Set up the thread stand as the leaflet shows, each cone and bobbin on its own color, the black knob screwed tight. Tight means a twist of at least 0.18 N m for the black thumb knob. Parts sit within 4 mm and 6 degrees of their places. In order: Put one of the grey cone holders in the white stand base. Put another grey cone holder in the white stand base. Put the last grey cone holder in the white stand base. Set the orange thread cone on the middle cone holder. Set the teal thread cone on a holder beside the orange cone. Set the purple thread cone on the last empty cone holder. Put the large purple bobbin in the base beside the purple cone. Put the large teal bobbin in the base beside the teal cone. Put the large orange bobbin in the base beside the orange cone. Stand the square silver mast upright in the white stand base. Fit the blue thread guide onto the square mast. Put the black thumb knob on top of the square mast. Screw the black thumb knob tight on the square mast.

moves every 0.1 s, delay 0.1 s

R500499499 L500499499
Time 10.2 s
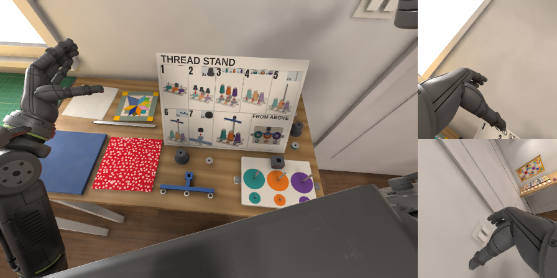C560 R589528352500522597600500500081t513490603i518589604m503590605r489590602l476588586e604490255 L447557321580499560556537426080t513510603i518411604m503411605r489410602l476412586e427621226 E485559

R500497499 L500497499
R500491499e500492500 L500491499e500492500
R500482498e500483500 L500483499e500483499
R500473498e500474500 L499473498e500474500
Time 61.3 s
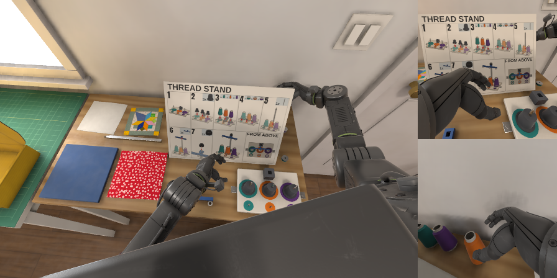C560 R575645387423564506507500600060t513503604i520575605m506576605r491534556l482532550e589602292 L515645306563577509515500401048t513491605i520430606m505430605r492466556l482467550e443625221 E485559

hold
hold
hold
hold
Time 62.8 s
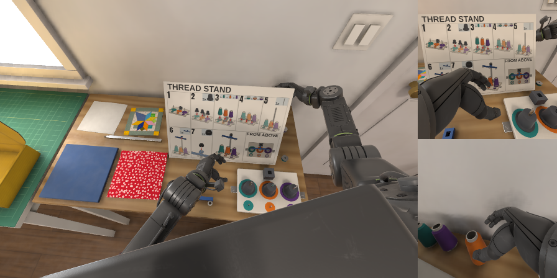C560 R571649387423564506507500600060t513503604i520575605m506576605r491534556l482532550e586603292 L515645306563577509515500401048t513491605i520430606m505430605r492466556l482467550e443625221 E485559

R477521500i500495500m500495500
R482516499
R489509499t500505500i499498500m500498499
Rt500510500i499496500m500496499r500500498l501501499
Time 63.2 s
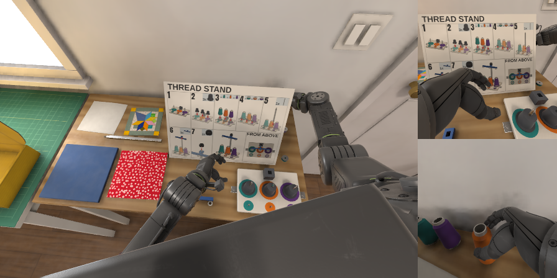C560 R565655388423564506507500600050t513508604i520570605m506571605r491534556l482532550e582605293 L515645306563577509515500401048t513491605i520430606m505430605r492466556l482467550e443625221 E485559

Rt500501500i500499500m500499500r501500500l501500500
Rt500501500i500497500m500498500r501500500
Rt500503500i500495500m500495500r500500501l500500501
Ri500495500m500495500
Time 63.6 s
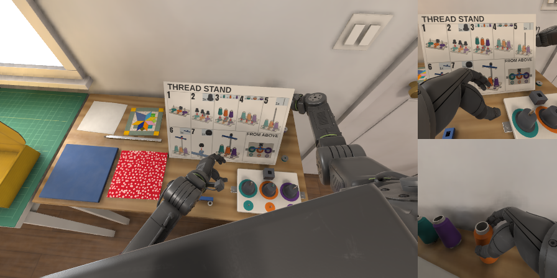C560 R564655388423564506507500600044t513512604i520567605m505569605r492534555l483533550e581605293 L515645306563577509515500401048t513491605i520430606m505430605r492466556l482467550e443625221 E485559

Ri500495500m500495500
Rt500500501i500495500m500500501
Rt500505500i500497500m500498500
Rt501517497i499493499m500492498r500500498l500500498
Rt502527492i499489497m499488496
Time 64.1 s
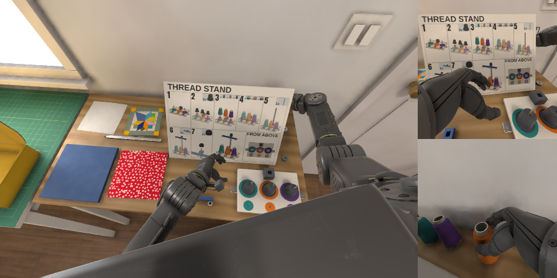C560 R564655388423564506507500600037t513515605i520563606m506565605r492534555l482533550e581605293 L515645306563577509515500401048t513491605i520430606m505430605r492466556l482467550e443625221 E485559

Rt502521495i499491498m499491498r500500497l501500498
Rt502521494i499488497m499489497l501500498
Ri499488498r500500498
Rr500500498l500500498
Rt501521495r500500498l500500498
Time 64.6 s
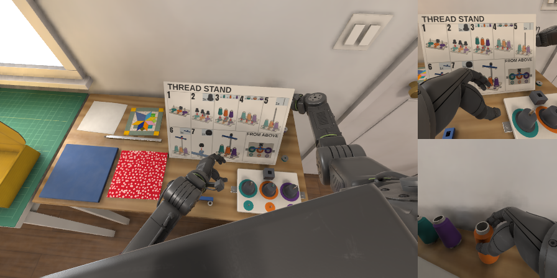C560 R564655388424564506507500600035t513517604i520563605m505565605r492534552l483533547e581605293 L515645306563577509515500401048t513491605i520430606m505430605r492466556l482467550e443625221 E485559

hold
Rr500500498l500500498
R500497499
R500490499
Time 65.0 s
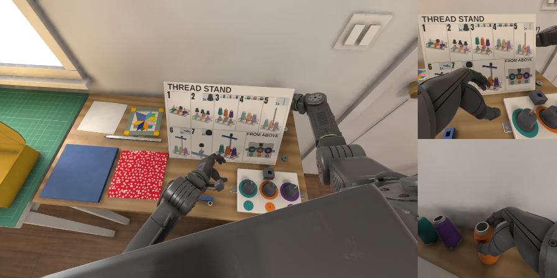C560 R564655388424564506507500600035t513516605i520563605m505564605r492534550l482533545e581605293 L515645306563577509515500401048t513491605i520430606m505430605r492466556l482467550e443625221 E485559

R500480499t501522494r500501498l500501499
R502465497500499501500
R505451494500499502500e525498484
R510439489499499504500t503525493i499487497m500488497r500501499l500501499
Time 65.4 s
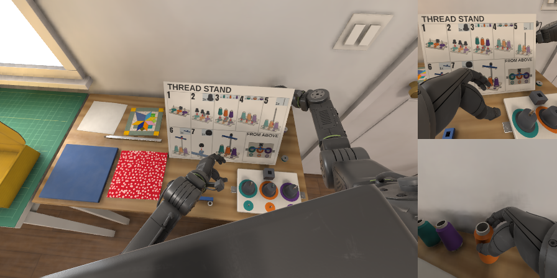C560 R565649388423564505507500600035t512516604i520562605m505564605r492535548l482534544e583605291 L515645306563577509515500401048t513491605i520430606m505430605r492466556l482467550e443625221 E485559

R515431486499499506500t503527492i498486497m500486497
R518427484499500508500t504530490i498484496m500485496
R520425483499499509500r499501499
R520424483499499510500
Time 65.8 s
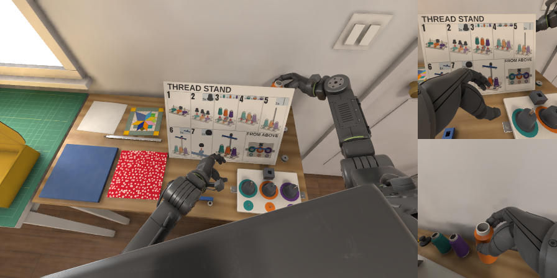C560 R569629384420560505507501600034t512517604i520562605m505564605r492535547l482535543e593603286 L515645306563577509515500401048t513491605i520430606m505430605r492466556l482467550e443625221 E485559

R521424482499499510500
R521425482499499510500
R521425480499499510500
R521426477499499510500
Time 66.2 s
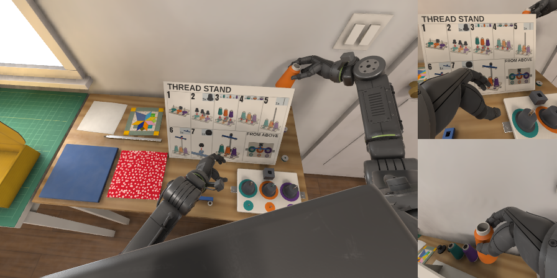C560 R576607379414552504506503600034t512517604i520562605m505564605r491536547l482535543e602599282 L515645306563577509515500401048t513491605i520430606m505430605r492466556l482467550e443625221 E485559

R519428473499499510500e528477486
R516436466499499510500e529478478
R510446460499499510500
R503463452499499509500
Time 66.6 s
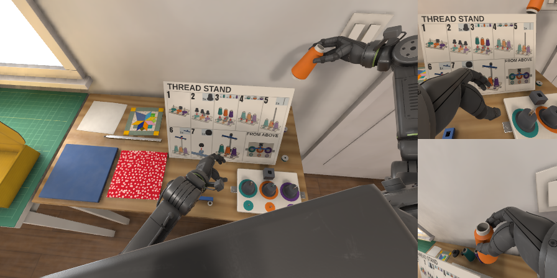C560 R581586371410543503505505600034t512517604i520562605m505564605r491536547l482535543e610592278 L515645306563577509515500401048t513491605i520430606m505430605r492466556l482467550e443625221 E485559

R496481446499499508500e508508456
R488503441499500506500e502517445
R482520438499500505500e493524439
R477535439
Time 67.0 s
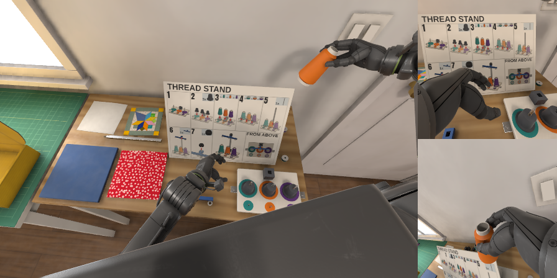C560 R580580356407536502505507600034t512517604i520562605m505564605r491536547l482535543e613593265 L515645306563577509514500401048t513491605i520430606m505430605r492466556l482467550e443625221 E485559

R474544441
R473549444
R473552446500500500500
R473552446500500499500
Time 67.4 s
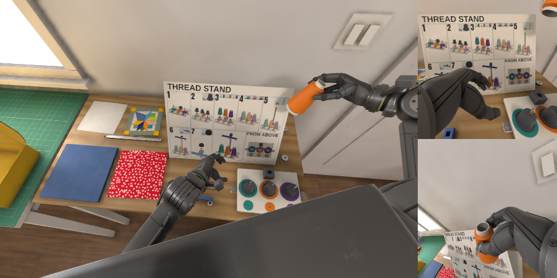C560 R572593339406534502505507600034t512517604i520562605m505564605r491536547l482535543e608602247 L515645306563577509515500401048t513491605i520430606m505430605r492466556l482467550e443625221 E485559

R473553446500500497500
R474552445501500495500
R474550444501501493500
R477546442502501489500
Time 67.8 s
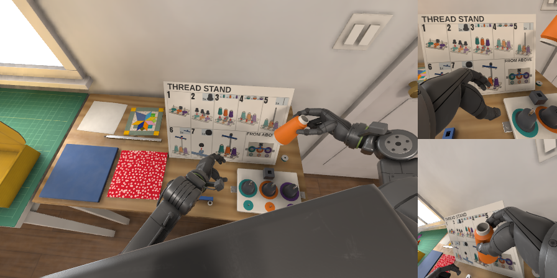C560 R564611321407538503506506600034t512517604i520562605m505564605r491536547l482535543e593608224 L515645307563577509515500401048t513491605i520430606m505430605r492466556l482467550e443625221 E485559

R479541442502501485500e470481436
R485533445502502480500e481469439
R490526451502502478500e485466446
R494523463502501480500
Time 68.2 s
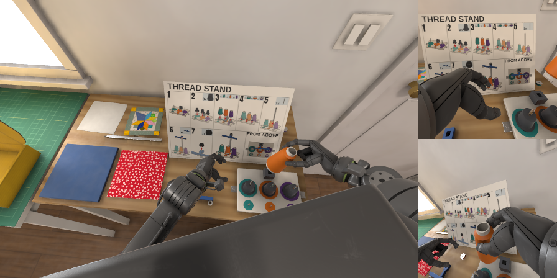C560 R559622306414551506509503600034t512517604i520562605m505564605r491536547l482535543e586604209 L515645307563577509515500401048t513491605i520430606m505430605r492466556l482467550e444625222 E485559

R496522474502501485500
R498518485501500491500
R499512492
R499506497500500498500
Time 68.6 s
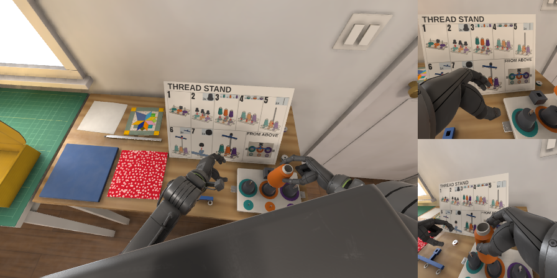C560 R558629298423563508510500599034t512517604i520562605m505564605r491536547l482535543e582598199 L515645307563577509515500401048t513491605i520430606m505430605r492466556l482467550e444625222 E485559

hold
R499501499
hold
hold
hold
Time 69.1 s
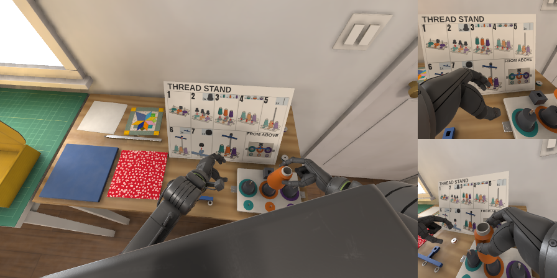C560 R558630298424564508510500599034t512517604i520562605m505564605r491536547l482535543e581597198 L515645307563577509515500401048t513491605i520430606m505430605r492466556l482467550e443625222 E485559

hold
hold
hold
R499500501
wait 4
R499510500499500496500
R499520500498500493500
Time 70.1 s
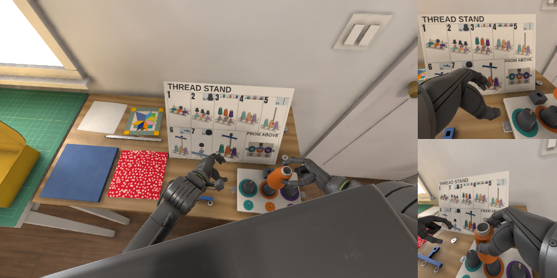C560 R558631298424564508510500599034t512517604i520562605m505564605r491536547l482535543e581598198 L515645307563577509515500401048t513491605i520430606m505430605r492466556l482467550e443625222 E485559

R499530500498500493500
R499534500
R499536500e501505506
R499535500e508502506
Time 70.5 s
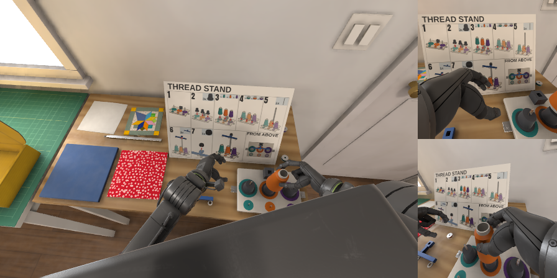C560 R558639298428569507510501599034t512517604i520562605m505564605r491536547l482535543e580600200 L515645307563577509515500401048t513491605i520430606m505430605r492466556l482467550e443625222 E485559

R499530499e513499506
R500524499t503523493i499488497m500489497e513498505
R500515499t501508498i500496499m500496499
Rt500499500i500501500m500501500
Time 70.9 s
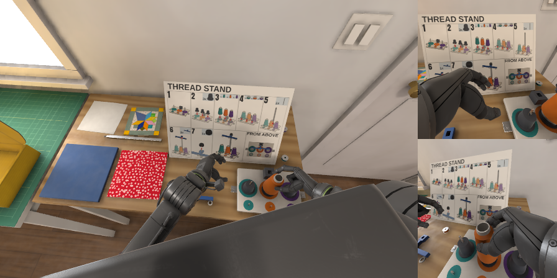C560 R558648298428569507510501599034t512517604i520562605m505564605r491536547l482535543e582599201 L515645307563577509515500401048t513491605i520430606m505430605r492466556l482467550e443625222 E485559

Rt500499500
Rt500499500i500502500m500502500
Rt500499500i500502500m500502500
Rt500494500i500506500m500506500r500499501l500500501
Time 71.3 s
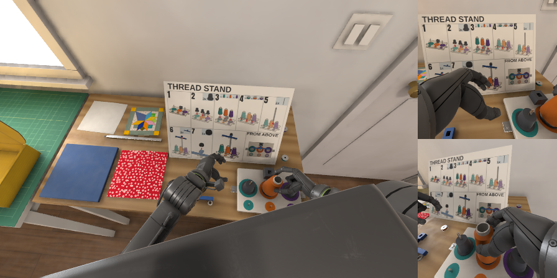C560 R558650298428569507510501599039t512514604i520564605m505566605r491536547l482535543e584599201 L515645307563577509515500401048t513491605i520430606m505430605r492466556l482467550e444625222 E485559

Rt500490500i500509500m500509500l501498502
Rt501492500i500507500m500507500r500498505l501498504
Rm500502500r500499504l500499503
Rl500500502
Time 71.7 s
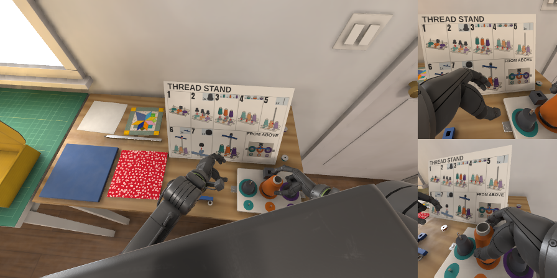C560 R558650298428569507510501599056t513505604i520573605m505574605r491534551l482533546e584599201 L515645307563577509515500401048t513491605i520430606m505430605r492466556l482467550e443625222 E485559

Rr500500502l500501503
hold
Rr500500502
Rt500501500r500500502l500500501
hold
Rr500500502
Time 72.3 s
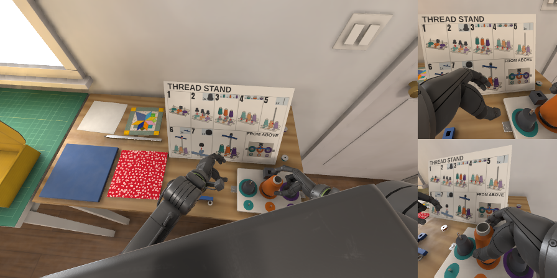C560 R558650298428569507510501599055t513505604i520573605m505573605r491534554l482534549e584599201 L515645307563577509515500401048t513491605i520430606m505430605r492466556l482467550e443625222 E485559

R501498499 L498499499
R509490499 L489495494501497500500
R518479499l501500501 L480492489501494500500
R523469503501502499500 L480492489e489497483
R522463510502504498500 L486494492
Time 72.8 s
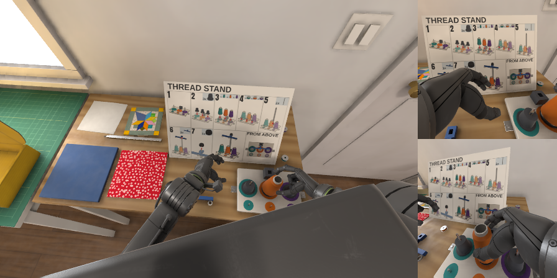C560 R561647298428569507510501599055t513506604i520573605m505573605r491534555l482534549e586597201 L512643305563577512518500402048t513491605i520430606m505430605r492466556l482467550e442624217 E485559

R515460524504506496500l500499500
R505461538505509495500
R492468551504512495500
R482477557502514497500e483542538
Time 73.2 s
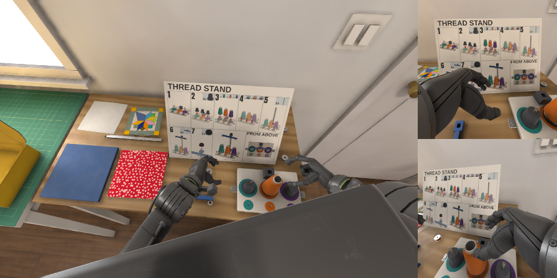C560 R566635306432572513516497599055t513506604i520573605m505573605r491534556l482533550e589598204 L510643304562577513520501402048t513491605i520430606m505430605r492466556l482467550e440624217 E485559

R474486557499516499500e475548545
R472492552496516502500e476543546
R479495537496513502500e484528535
R487496521e492515521
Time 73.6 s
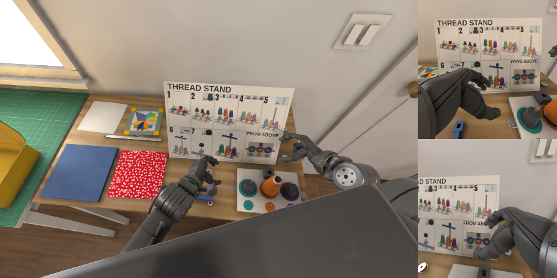C560 R559631322435572522531499595055t513506604i520573605m505573605r491534556l482533550e583611217 L510643304562577513520501402048t513491605i520430606m505430605r492466556l482467550e440624217 E485559

R495498508
hold
hold
hold
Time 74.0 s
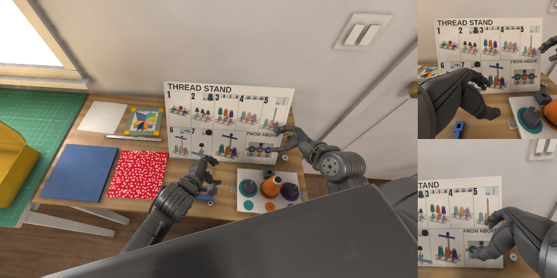C560 R557631326435572525536500593055t513506604i520573605m505573605r491534556l482533550e582613220 L510643304562577513520501402048t513491605i520430606m505430605r492466556l482467550e440624217 E485559

hold
B500501496
B499503489
B499506480
B498509472
